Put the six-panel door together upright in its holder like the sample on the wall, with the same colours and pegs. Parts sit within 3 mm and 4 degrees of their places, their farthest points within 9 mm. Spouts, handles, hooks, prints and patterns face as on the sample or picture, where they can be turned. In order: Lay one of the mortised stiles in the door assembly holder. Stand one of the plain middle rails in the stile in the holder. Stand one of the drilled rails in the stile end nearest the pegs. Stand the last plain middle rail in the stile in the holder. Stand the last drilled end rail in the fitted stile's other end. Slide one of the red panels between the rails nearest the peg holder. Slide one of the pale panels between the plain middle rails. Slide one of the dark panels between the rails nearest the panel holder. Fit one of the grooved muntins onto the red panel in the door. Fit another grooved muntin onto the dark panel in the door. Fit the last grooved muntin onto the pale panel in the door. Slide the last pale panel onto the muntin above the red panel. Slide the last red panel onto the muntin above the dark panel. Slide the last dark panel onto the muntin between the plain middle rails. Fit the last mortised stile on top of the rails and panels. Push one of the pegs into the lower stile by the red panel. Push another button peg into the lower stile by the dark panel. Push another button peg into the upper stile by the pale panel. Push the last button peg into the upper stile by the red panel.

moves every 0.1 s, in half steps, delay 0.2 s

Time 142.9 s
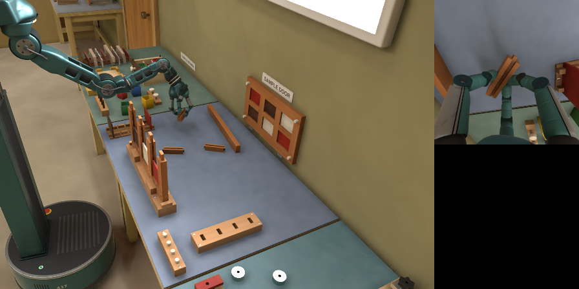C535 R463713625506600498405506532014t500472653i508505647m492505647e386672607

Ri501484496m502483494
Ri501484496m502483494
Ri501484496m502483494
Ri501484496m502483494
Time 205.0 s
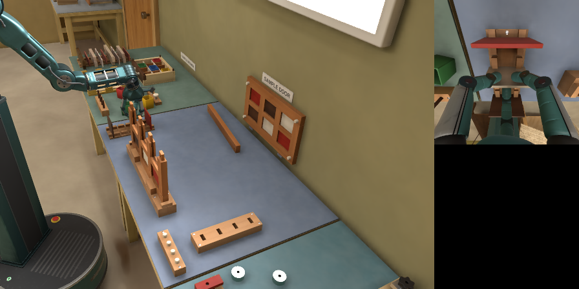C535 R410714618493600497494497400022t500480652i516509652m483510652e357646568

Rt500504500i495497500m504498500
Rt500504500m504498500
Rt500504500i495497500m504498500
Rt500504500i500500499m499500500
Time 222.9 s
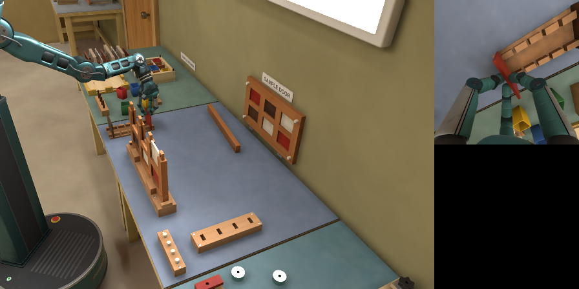C535 R426714626493600497417496556009t500488653i512507654m488507652e368647592

Rm505497500
Rt500505498i491495496m507496496
Rt500515492i479488486m518489486
Rt500524486i468482475m528484475
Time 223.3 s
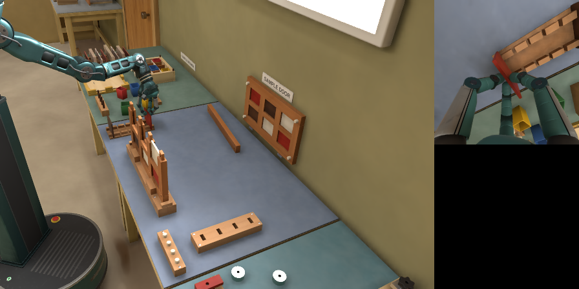C535 R426714626493600497417496556009t500487652i513508653m491505653e368647592

Rt500522485i467481472m528484474
R500498500
R500490500t500519487
R500482500
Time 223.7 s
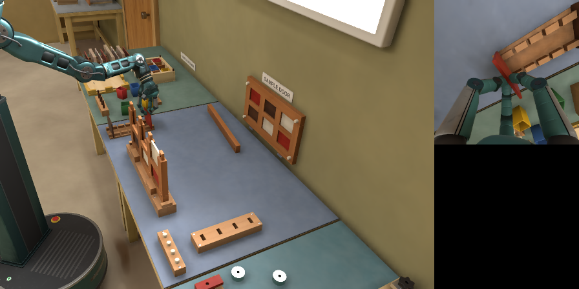C535 R426714626493600497417496556001t500494649i512507652m494503650e368647592

R500470500
R500464500
R500474500
hold
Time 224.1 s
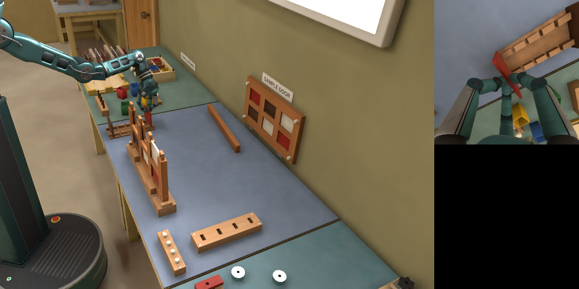C535 R426709626493600497417496556001t500494649i512507652m494503650e368648591

hold
hold
R505494489498502499500
R510490476498504499500
R517482457499510502500
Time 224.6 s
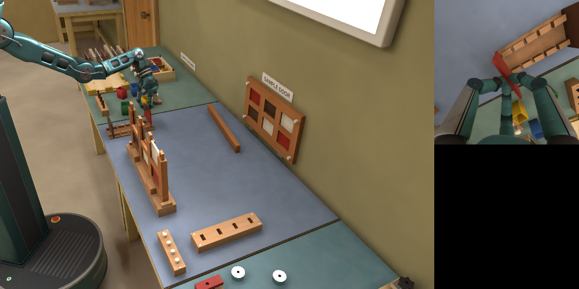C535 R426707626493600497417496556001t500494649i512507652m494503650e368648591

R522474437499516502500
R530464417499520502500
R534460405499522502500
R537456400499522502500
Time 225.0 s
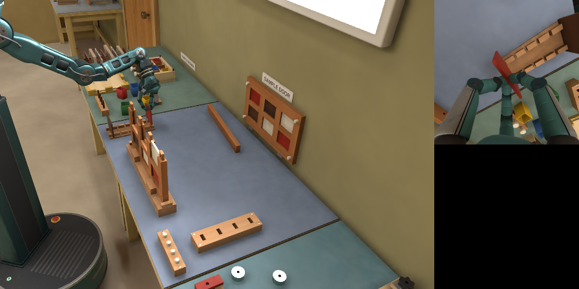C535 R429704618493600497421496561001t500494649i512507652m494503650e370650588

R536458397497524501500
R536456397498524499500
R535456399498524499500
R533456398500522500500
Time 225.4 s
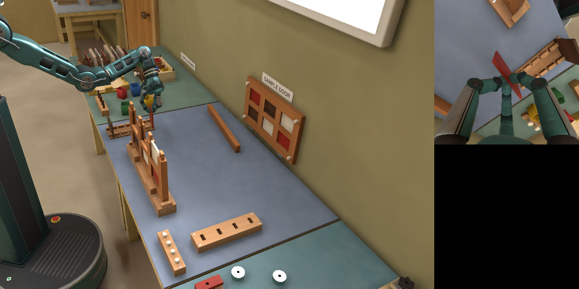C535 R436695598492600498432496573001t500494649i512507652m494503650e374652578

R531456402500522500500
R529460411501520498500
R523466427501516498500
R515476447498510499500
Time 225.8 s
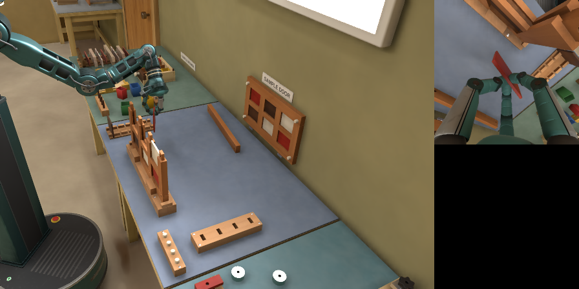C535 R443686577492600499445496583001t500494649i512507652m494503650e380650569

R510486467498506499500
R504494484500504500500
R503496495500502500500
R500498500
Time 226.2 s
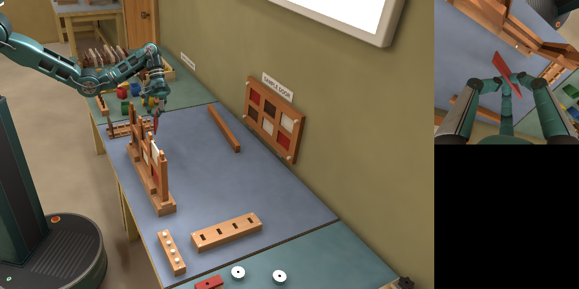C535 R446681565493600500452497588001t500494649i512507652m494503650e384648563

hold
B500500501
B497500508
B493500520
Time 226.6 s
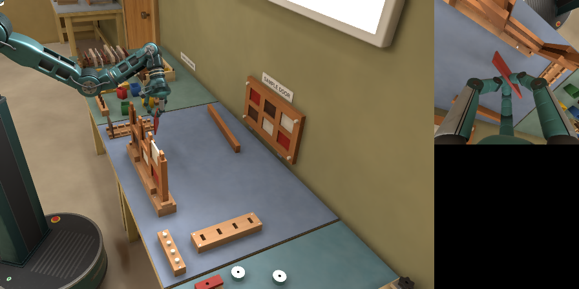C535 R447681564493600500453496588001t500494649i512507652m494503650e384648563

B488500537
R496498504 B483499551
B479499564
R496498504i468481473 B476498571
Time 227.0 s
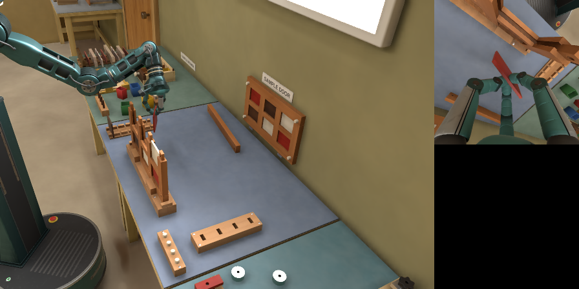C535 R444681572492600500449496586001t500494649i512507652m494503650e381648568

B475498576
B474498578
B474498575
R500500500 B475498571
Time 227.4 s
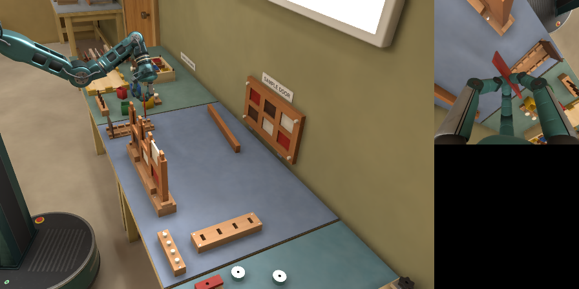C535 R427681601493600498433496574001t500494649i512507652m494503650e366648584

B478499564
B483499553
R504500497 B487499540
B492499525
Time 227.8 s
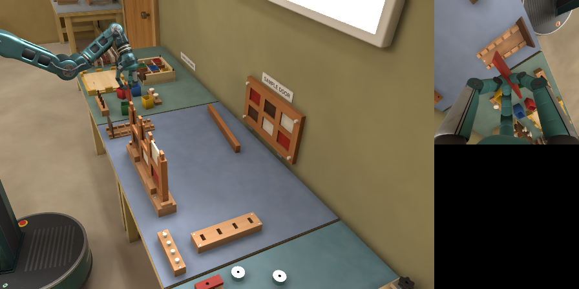C535 R403681627493600497419497559001t500494649i512507652m494503650e347648598

R506502496
R504500496
hold
hold
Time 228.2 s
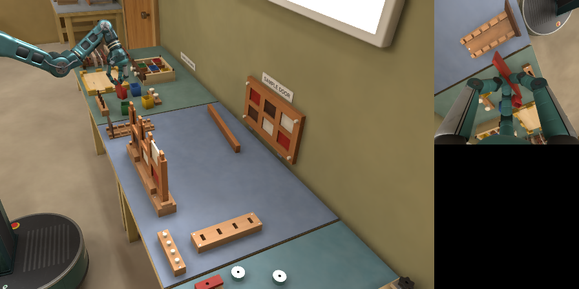C535 R392681636494600496415497552001t500494649i512507652m494503650e340648603

hold
hold
hold
R502500501
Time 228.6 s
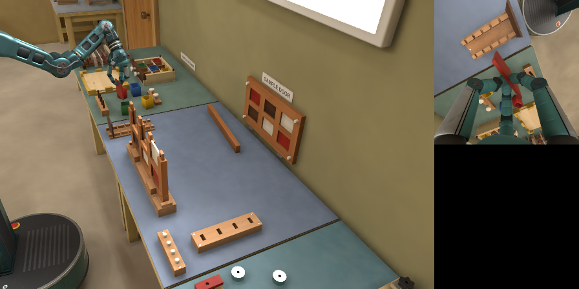C535 R393681635494600496415496552001t500494649i512507652m494503650e340648602

hold
hold
R501498498 B500500500
R504494491
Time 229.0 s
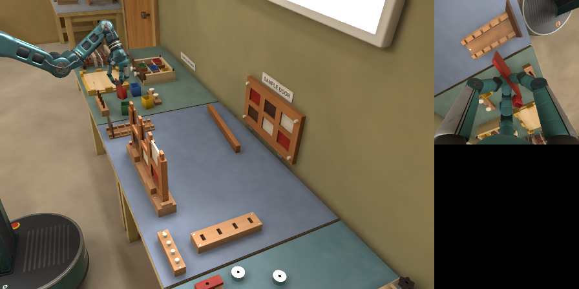C535 R393681635494600496415496552001t500494649i512507652m494503650e340648602

R513488479503502499500
R525480463
R536470446504504497500
R547460429504504497500
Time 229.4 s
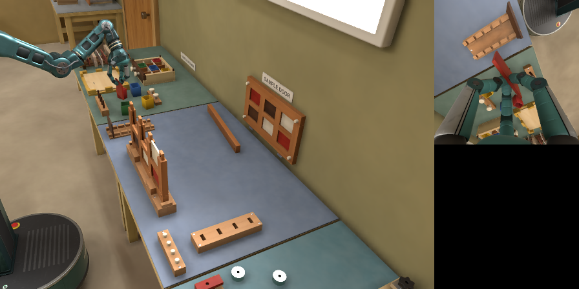C535 R394680633494600497415496553001t500494649i512507652m494503650e341648601

R552454419506506496500
R556450411506506496500
R555450409504504496500
R555450409503504495500
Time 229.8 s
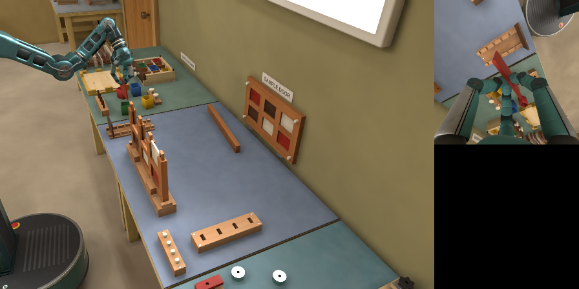C535 R403672620496600500417496555001t500494649i512507652m494503650e347648595

R553450408503504495500
R548450408
R547448407501502498500
R544452403
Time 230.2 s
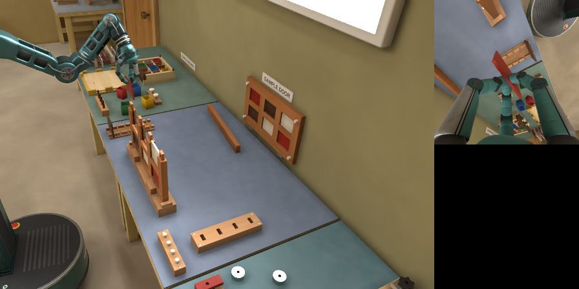C535 R414662601499600503418497558001t500494649i512507652m494503650e355645586

R541454400
R534458396497500501500
R528462395496500503500
R520468398495500506500
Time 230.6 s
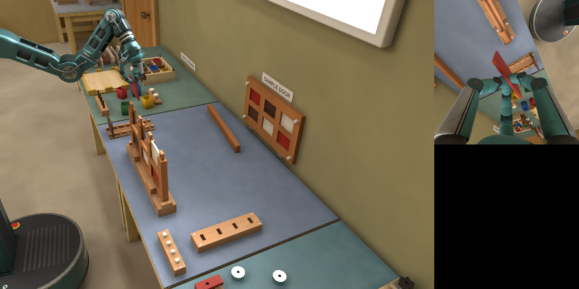C535 R423652581500600504419497558001t500494649i512507652m494503650e364640575

R516478405494500508500
R511494425496498507500
R507508445497498505500
R503516472
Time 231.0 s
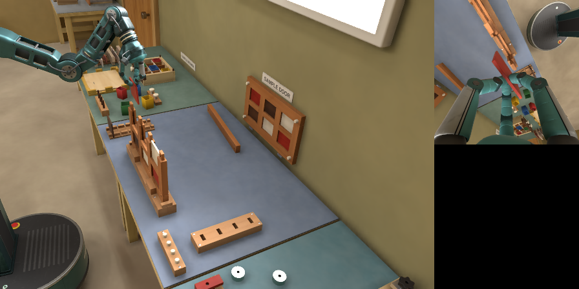C535 R428645560496600501419496558001t500494649i512507652m494503650e370634564

R500516491
R499512502
R499508502
hold
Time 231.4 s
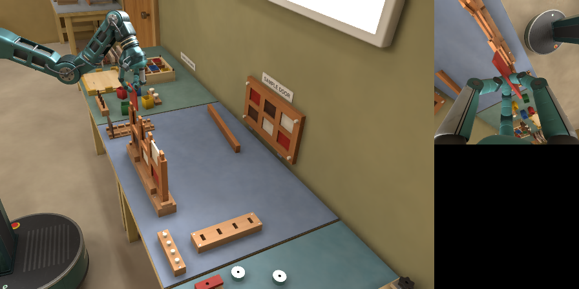C535 R428648553493600500418494558001t500494649i512507652m494503650e370634559

hold
hold
R501504503
R502508505
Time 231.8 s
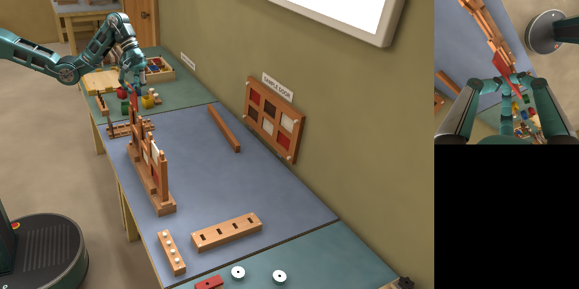C535 R428649553493600500418495558001t500494649i512507652m494503650e369635559

R504512506
R503512504
R502514501
R502516501
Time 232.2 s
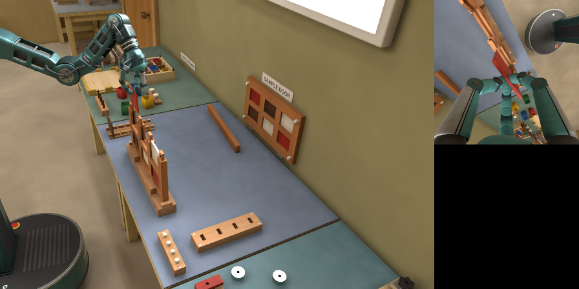C535 R429650554493600500418495558001t500494649i512507652m494503650e369635560

R500522500
R499526502
R499530502
R499532502
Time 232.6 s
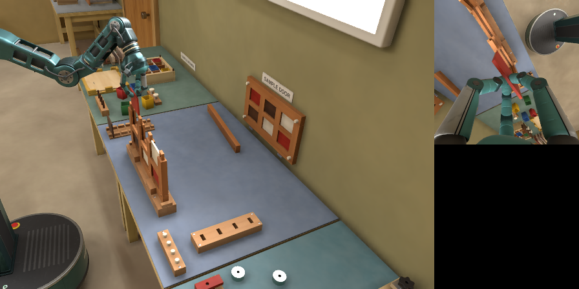C535 R429654554493600500418495558001t500494649i512507652m494503650e368637560

R499538502
R499544502
R500552500
R500558500
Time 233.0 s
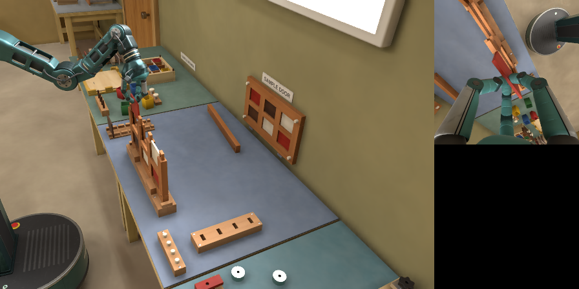C535 R429661554493600500418495558001t500494649i512507652m494503650e366641560

R498554499
R498546499
R500534500
R500528500
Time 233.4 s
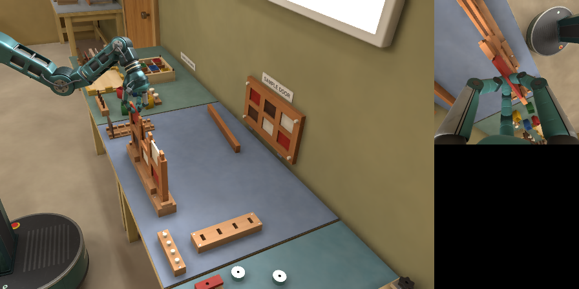C535 R429672554493600500418494558001t500494649i512507652m494503650e362647560

R500514500
hold
R499508502
hold
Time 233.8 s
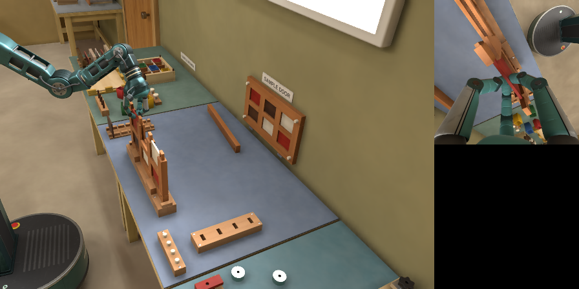C535 R429676554494600500418495558001t500494649i512507652m495503650e360649559

hold
hold
R499506502t500516489i470483477m524486479
R499502502t500505496i483490489m511494491
R499500502t500491502i499500498m495503500
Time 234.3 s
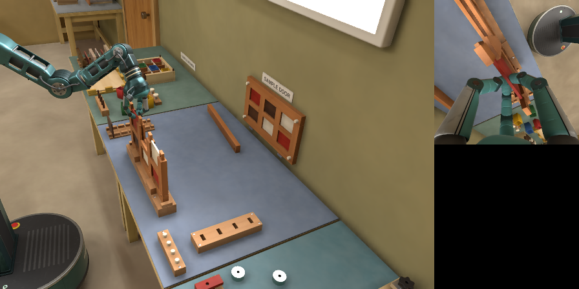C535 R429676554494600500418495558001t500494649i512507652m495503650e360649559

R499494502t500487503i505503500m488507502
R499486502t500486504i506503501m488507503
R499474502t500490503i506503501m489507503
R498460504t500497501i503502501m496502501
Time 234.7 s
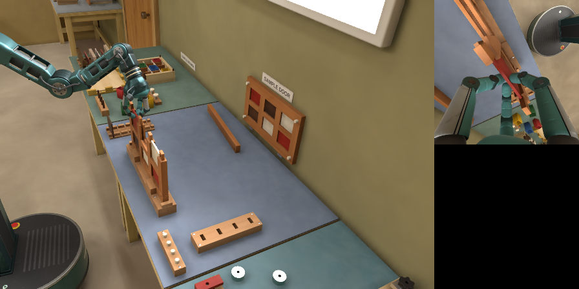C535 R429676554493600500418495558013t500485651i514508652m488507651e360649559

R497446510t500501500i501500500
R489446530m501499500
R479454555501498498500
R464474580499496497500
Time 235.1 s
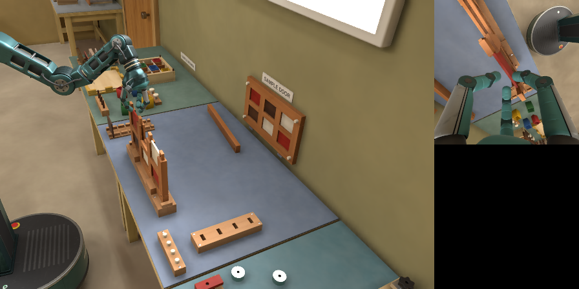C535 R428667556493600500418495558025t500479653i518510653m482511653e363646560

R453494595499496497500
R443520597
R437540589
R434558579
